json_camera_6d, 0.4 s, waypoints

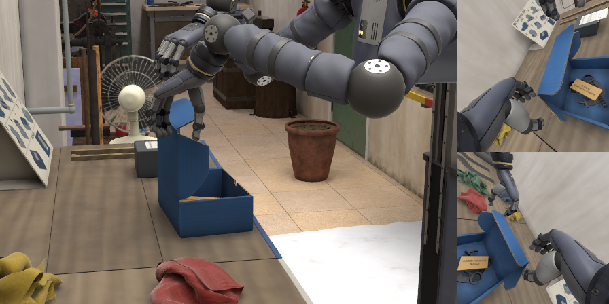R -106 -162 1700, -20 98 10, -61 -4 -79, 45, tips 15 18 124, 21 77 125, 4 79 125, -13 81 122, -27 82 109. L -93 -40 1488, 1 97 24, 87 11 -48, 51, tips 15 -14 124, 21 -80 125, 4 -80 125, -12 -81 122, -27 -82 109. Base. Camera 1372, 0 -97 -24
{"right": {"position": [-0.106, -0.162, 1.700], "rotation": [0.769, 0.215, -0.602, -0.609, -0.044, -0.792], "gripper": 0.045, "thumb": [0.015, 0.018, 0.124], "index": [0.021, 0.077, 0.125], "middle": [0.004, 0.079, 0.125], "ring": [-0.013, 0.081, 0.122], "little": [-0.027, 0.082, 0.109]}, "left": {"position": [-0.093, -0.040, 1.488], "rotation": [0.489, -0.216, 0.845, 0.872, 0.114, -0.476], "gripper": 0.051, "thumb": [0.015, -0.014, 0.124], "index": [0.021, -0.080, 0.125], "middle": [0.004, -0.080, 0.125], "ring": [-0.012, -0.081, 0.122], "little": [-0.027, -0.082, 0.109]}, "base": [0.000, 0.000, 0.000]}

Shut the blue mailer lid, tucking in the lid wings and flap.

{"right": {"position": [-0.158, -0.152, 1.720], "rotation": [0.858, 0.137, -0.495, -0.513, 0.178, -0.840], "gripper": 0.051, "thumb": [0.015, 0.014, 0.124], "index": [0.021, 0.080, 0.125], "middle": [0.004, 0.080, 0.125], "ring": [-0.013, 0.081, 0.122], "little": [-0.027, 0.083, 0.109]}, "left": {"position": [-0.091, -0.012, 1.495], "rotation": [0.488, -0.215, 0.846, 0.873, 0.117, -0.474], "gripper": 0.051, "thumb": [0.015, -0.014, 0.124], "index": [0.021, -0.080, 0.125], "middle": [0.004, -0.080, 0.125], "ring": [-0.012, -0.080, 0.122], "little": [-0.028, -0.083, 0.109]}, "base": [0.000, 0.000, 0.000]}
